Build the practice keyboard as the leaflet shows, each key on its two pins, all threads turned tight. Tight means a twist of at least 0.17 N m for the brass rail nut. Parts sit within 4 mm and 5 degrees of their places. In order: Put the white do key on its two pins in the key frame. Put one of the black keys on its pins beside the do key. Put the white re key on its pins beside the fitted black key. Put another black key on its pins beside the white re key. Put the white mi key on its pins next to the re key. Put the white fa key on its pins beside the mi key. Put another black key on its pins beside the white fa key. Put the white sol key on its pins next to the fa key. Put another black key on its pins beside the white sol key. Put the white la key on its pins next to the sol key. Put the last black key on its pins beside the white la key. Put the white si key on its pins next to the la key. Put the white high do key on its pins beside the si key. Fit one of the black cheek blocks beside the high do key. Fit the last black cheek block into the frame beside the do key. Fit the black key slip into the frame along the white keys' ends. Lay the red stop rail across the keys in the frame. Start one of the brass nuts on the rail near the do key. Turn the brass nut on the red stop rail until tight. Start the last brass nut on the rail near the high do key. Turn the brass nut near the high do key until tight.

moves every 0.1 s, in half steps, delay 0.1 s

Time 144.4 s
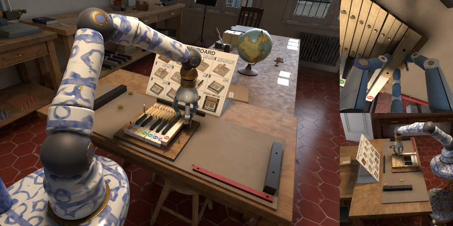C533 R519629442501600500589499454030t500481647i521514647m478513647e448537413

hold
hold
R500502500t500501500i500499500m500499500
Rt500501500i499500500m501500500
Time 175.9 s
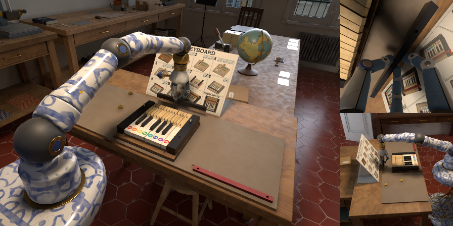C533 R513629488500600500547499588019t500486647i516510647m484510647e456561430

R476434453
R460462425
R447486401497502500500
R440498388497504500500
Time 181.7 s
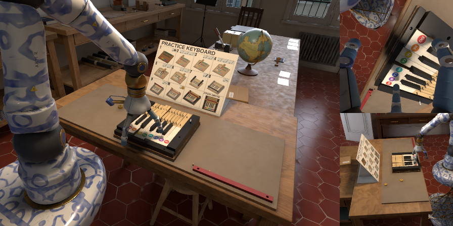C533 R475625414500600502549498587142t500418646i570541646m429541646e427510372

R530500485t500511500i492495500m508496500
R558500471t500512500i489494500m511494500
R585500458t500510500i490494500m510494500
R602500450500498500500t500507500i490494500m510494500
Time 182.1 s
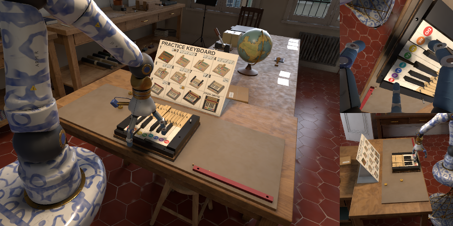C533 R481625411500600502548498587129t500428647i563536647m437537647e428511376

R608500444t500505500i490494500m510494500
R612500443499500499500t500505500i490494500m510494500
R612502443t500505500i490494500m510494500
R612502443499500499500t500507500i490494500m510494500e577538542
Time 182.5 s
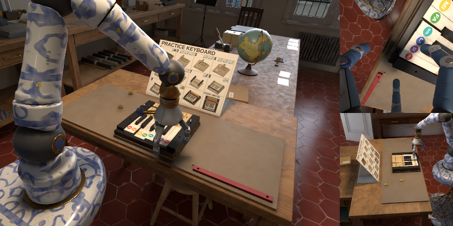C533 R504625399499600501548499588105t500436647i551529647m449530647e438516388

R612500443t500508500i490494499m510494500
R612500443499498499500t500509500i490494495m510494496
R609502443t500509500i489494491m510494492
R597508450t500509500i489494487m511494488
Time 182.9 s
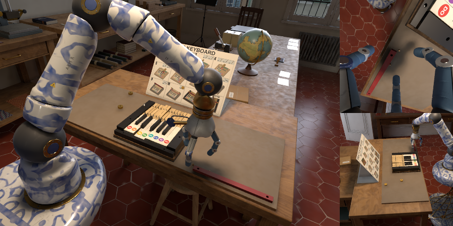C533 R527625387499600500547500588081t500445647i539522645m460523646e457525394

R578516460t500509498i489494490m511494489
R547522476t500511493i492495495m510495493
R520524492t500512489i497498498m503498497
R504516501t500512488i497498499m503498499
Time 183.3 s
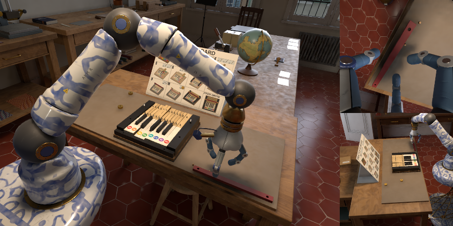C533 R544629378499600500547501588052t500457644i526515633m474515633e471534393

Rt500511492i498499500
Rt500507498i498499499m502499499
Rt500502502i491495495m510495495
Rt500495501i500500501m501500500
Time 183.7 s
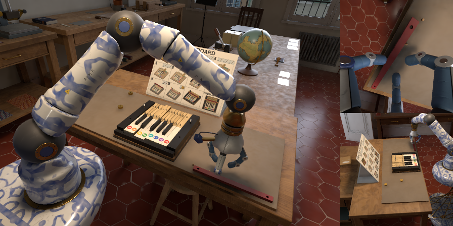C533 R545631378500600500547500588038t500472633i523513632m477513632e472535393

Rt500499498i502501501
R500502500t500504497i503502502m497502502
R500514500t500505499i502501501m498501502e503508509
R499530501t500503500m499500501
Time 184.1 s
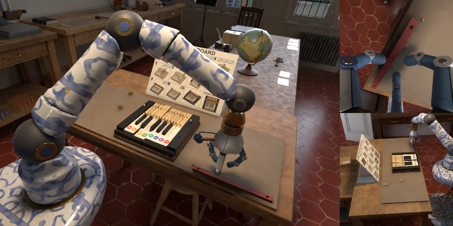C533 R545631378500600500547500588037t500471633i522513632m479513632e472535393

R500546503
R500556503499498499500
R500548503
R499532501
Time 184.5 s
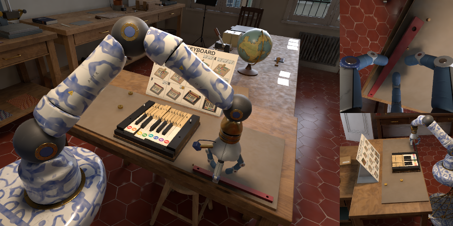C533 R545640378500600500546500589036t500474633i522513633m478513633e475538395

R500516500
hold
hold
Rt500503500i498499500m502499500
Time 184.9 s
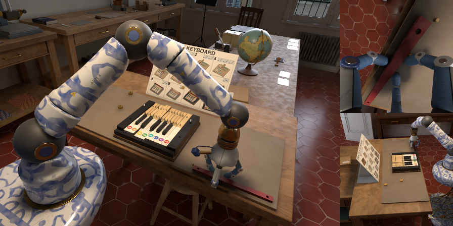C533 R545644378500600499546500589036t500474633i522513633m478513633e477540395

Rt500508500i496498500m504498500
Rt500510500
Rt500504500i496498500m504498500
Rt500497500i496497500m500499500
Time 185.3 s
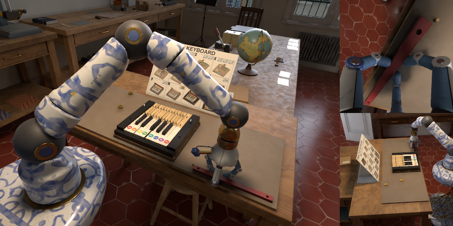C533 R545644378500600499546500589027t500480633i520512633m481512633e476540395

Ri496497500m499500500
Ri495497500
Rt500503499i497498498m504498498
Rt500507497i495497496m508495496
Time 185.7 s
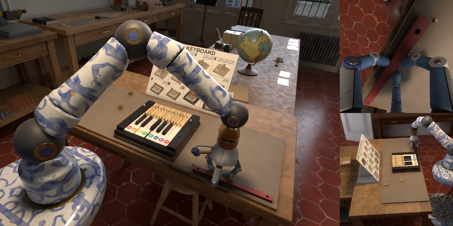C533 R545644378500600499546500589027t500477633i516510633m481511633e476540395

Rt500508496i493496494m510494494
Rm507496496
Rt500508497i495495497m505495497
Ri497494498
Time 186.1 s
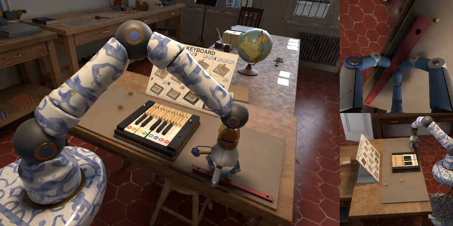C533 R545644378500600499546500589018t500480632i511510630m488510630e477540395

Rt500508496i499494498m502495498
Rt500507496m502494498
R500498500
R500482500
R500460500
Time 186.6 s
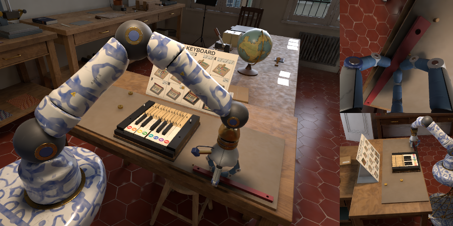C533 R545644378500600499546500589017t500480632i511509630m488510630e476540395

R500430500i500493498
R497408503e468468496
R484412521
R469432548
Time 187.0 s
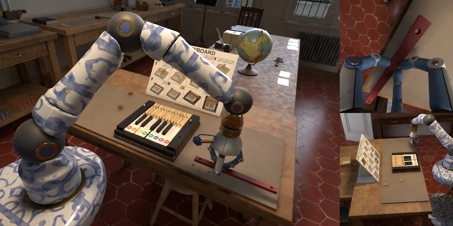C533 R544631378501600500546500589017t500479632i511509630m489509631e471535394

R448460579m500494498
R431484601
R424498611
R423500613t500508495i501493499e438486531
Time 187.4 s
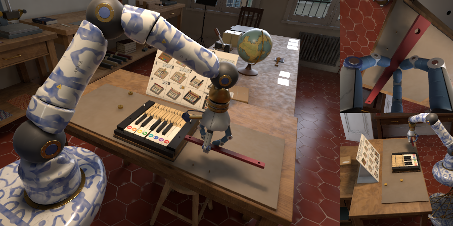C533 R534621394501600500546500589017t500479632i511509630m489509631e458528397

R423500613e440492531
R424500611501500501500e445496526
R424500611
R423500613
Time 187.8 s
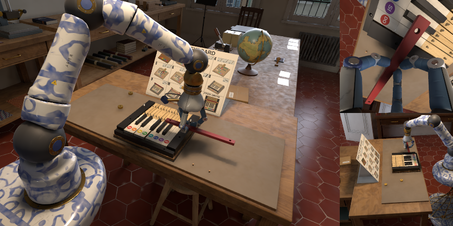C533 R518621418501600500546500589017t500479632i511509631m489509631e445525403

R424500614501500504500t500509495m499493498
R426500610
R428500607501500501500e460516531
R434502596e464518532
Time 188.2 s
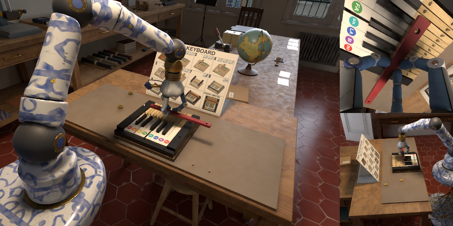C533 R502621443499600500547500588017t500479632i511509631m488509631e436526409

R456512563
R479520530
R494514508
hold
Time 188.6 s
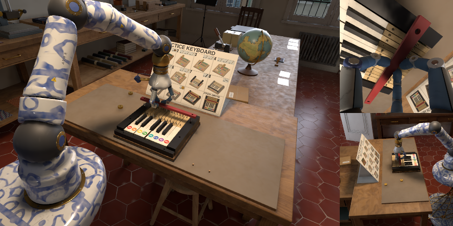C533 R492624457500600500547500589017t500479632i511509631m488509631e430530414

hold
Rt500509494m498493498
R500500500
R499506501503502497500
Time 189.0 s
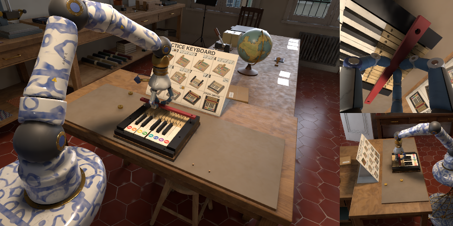C533 R492624457499600501547500589017t500479632i511509631m488509631e431530414

R500512503504502493500
R499512501504502493500
R499510501
R500510500
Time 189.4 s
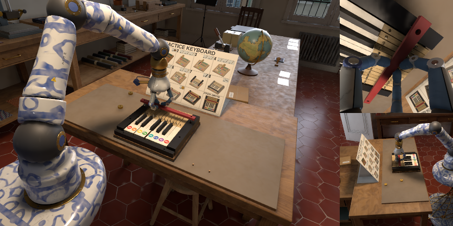C533 R492626458503600503548496588018t500479632i511509631m487509630e429529414

R500510500
R500510500
R500508500
R500506500
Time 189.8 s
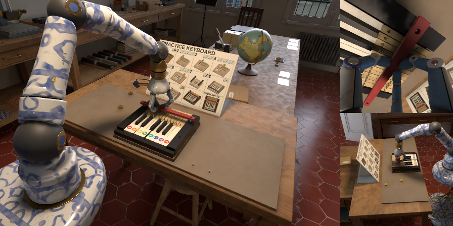C533 R492629458503600503548496588018t500479632i512509631m487509630e429530415

hold
hold
hold
R500498500499500499500
hold
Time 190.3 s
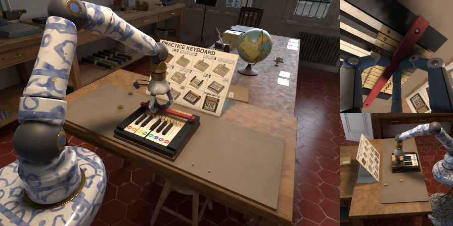C533 R492629458503600503548496588018t500479632i512509631m487509630e430530415

hold
R500498500500498500500
hold
hold
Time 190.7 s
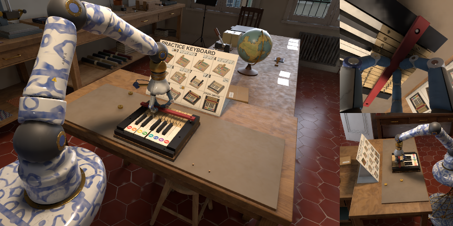C533 R492629458504600503547496588018t500479632i512509631m487509630e429530415

hold
R500500500501500499500
R500500500503500500500
hold
R500500500501500501500
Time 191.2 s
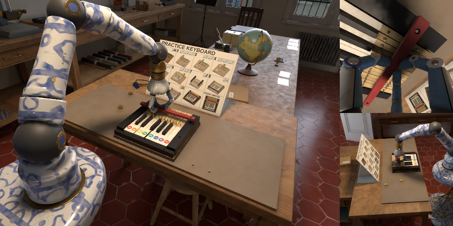C533 R492629458504600504547495588018t500479632i512509631m487509630e429530415

R500500500503500503500
R500500500
hold
R500500500
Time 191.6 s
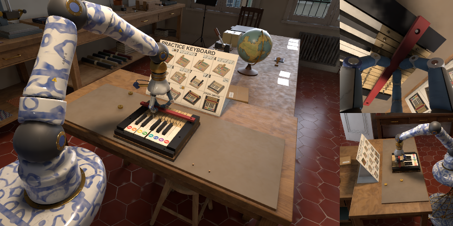C533 R492629458503600505547494588018t500479632i512509631m487509630e430530414

hold
hold
R500500500501500501500
R500502500
R501510499
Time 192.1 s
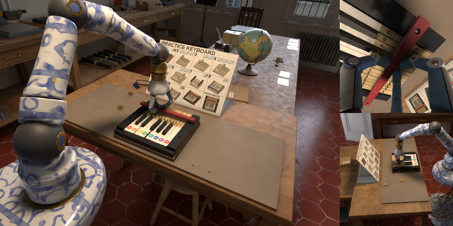C533 R492630458502600506547494588018t500479632i512509631m487509630e430530414

R501516499
R500512500
Rt500508497i496496496m505496497
hold
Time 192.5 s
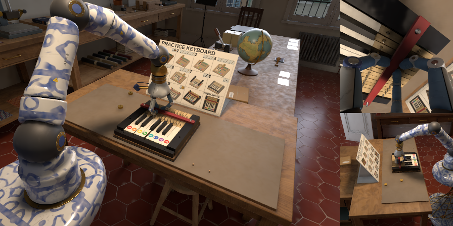C533 R492632458502600506547494588018t500479632i512509631m487509630e431530415

hold
R500500500t500506496i498496497m502496497
Rt500502498i503499500m497499500
Rt500498500i509502502m491502502
R500498500t500496500i511503503m490503503
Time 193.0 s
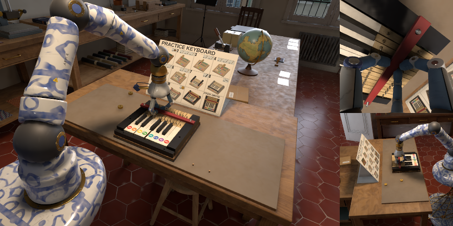C533 R492632458502600506547494588017t500479632i510509630m489510630e431530415

Ri510503503m490503503
R500494500t500497500
R500482500t500499500i502501500m498501500
R497468500500496500500
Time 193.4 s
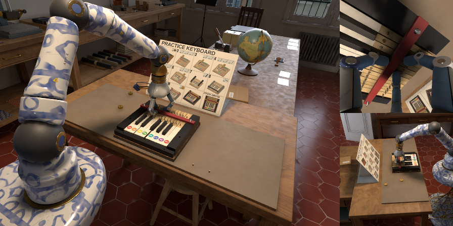C533 R492632458502600506547494588033t500475632i521512633m479512633e431530415

R486452506500482500500
R469444514500464500500
R443462525497434500500e482482479
R422486535496408501500e480490489
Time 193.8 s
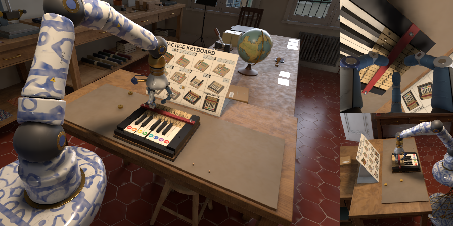C533 R488622459501600506535494594034t500475632i522513632m478513632e429526410

R415498539497396500500e484494493
R412500539497392500500
R411498538497394497500
R412500539497396497500
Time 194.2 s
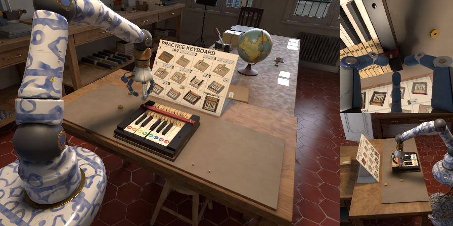C533 R471621467498600503463496593034t500475632i522513632m479513632e425524408

R411500540499394499500
R415502539499398499500
R430520529499420499500e483510514
R450540521500442500500
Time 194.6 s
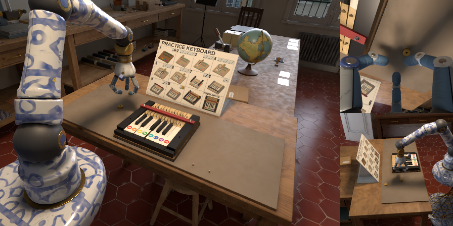C533 R452621476500600500408500540034t500475632i522513632m479513632e423524408

R476546510500470500500
R494540503
R500522500
R500506500
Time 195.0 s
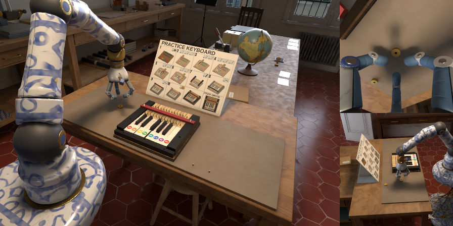C533 R446630479500600499401500514034t500475632i522513632m479513632e421527412

hold
hold
R500514500
R501530499501500501500
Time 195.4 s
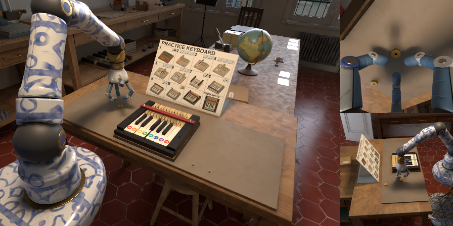C533 R445631479500600500401500514034t500475632i522513632m479513632e421528412

R501546499
R501554499
R500546500
R500532500
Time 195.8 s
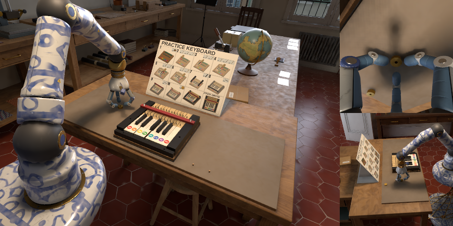C533 R446641478499600500401500514034t500475632i522513632m479513632e422531416

R501516499
hold
hold
hold
Rt500506500i495497500m504497500
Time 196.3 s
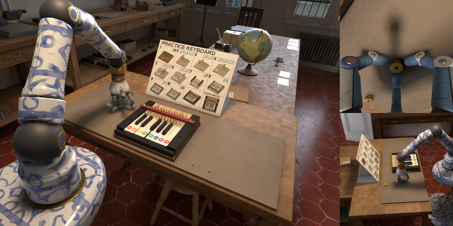C533 R446644478500600500401500514034t500475632i522513632m479513632e422532418

Ri491495500m509495500
hold
Rt500503500i496497500m504498500
Rt500498500i499499499m501500499
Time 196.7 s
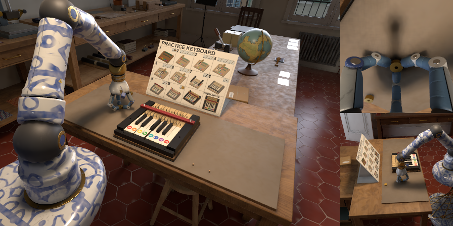C533 R446644478500600500401500514021t500480632i516509633m484509633e422532418

Rt500504497i491495494m508495494
Rt500510493i483491487m516490487
Rt500515490i479489482m521488483
Ri480490484
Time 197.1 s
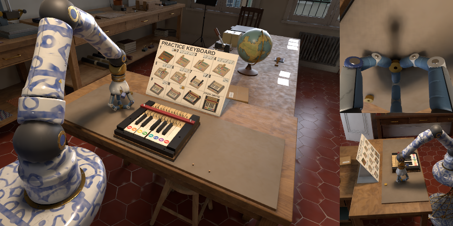C533 R446644478500600500401500514018t500481631i514507631m485508631e422532418

Ri481491485
Rt500513492i482492486
hold
hold
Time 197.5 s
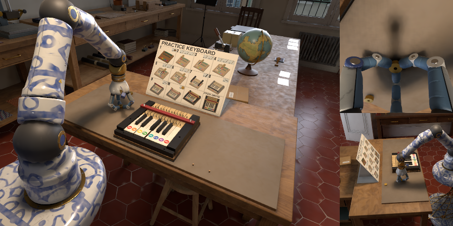C533 R446644478500600500401500514017t500482631i514506631m485508631e422532418

R500480500
R500458500
R500430500e490474470
R504410499500496500500e492470463
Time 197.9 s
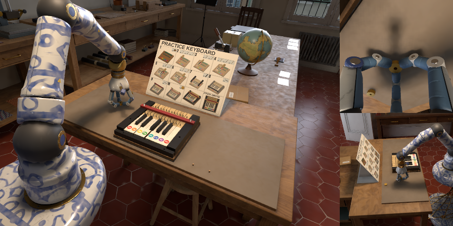C533 R446638478500600500401500514017t500482631i514506631m485508631e422531416

R524416487500478500500
R554436475500454500500
R584466462499430499500
R598488454499416499500i481493487
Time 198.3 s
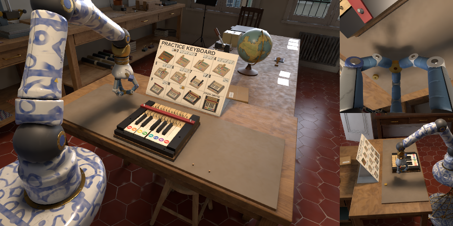C533 R454622475500600501400500490017t500482631i514506631m485508631e424524408

R601500454499412501500
R595502457500418500500
R564512471499444499500
R530518485499474499500
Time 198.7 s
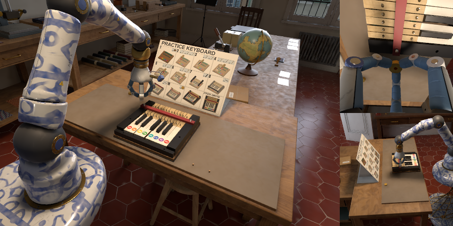C533 R474622465499600500423500436017t500482631i514507631m485508631e436523403

R507514496500490500500
R501504499501498499500
R500500500
hold
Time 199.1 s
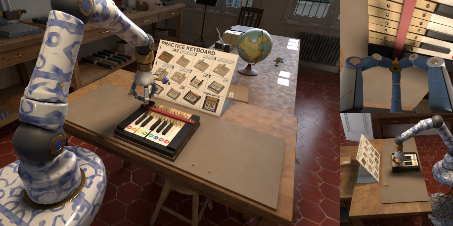C533 R476624464500600500428500430017t500482631i514507631m485508631e438523403

R500502500
R499508499
R496512499
R496512499
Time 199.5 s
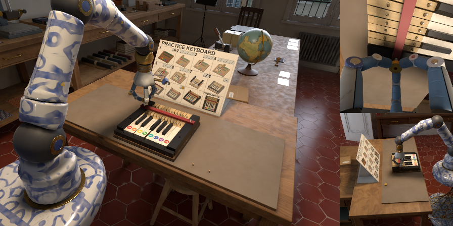C533 R476626464500600500428500431017t500482631i514507631m485508631e438524404

R500510500
R500508500
R500506500i480494487m520488484
R500506500
